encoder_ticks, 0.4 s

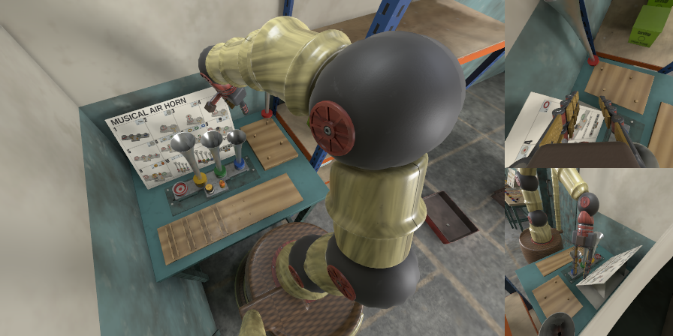R joints -8 -7 27 100 -30 44 91, 598 -18 238, 36 -30 -88, -86 -47 -19, 43. Torso joints 108. Camera 38 166 783, 47 -20 -86, -39 -92 0
1958,1970,2356,3185,1704,2548,3082,43,108

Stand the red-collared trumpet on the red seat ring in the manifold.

2035,1987,2436,3179,1441,2399,3075,43,108
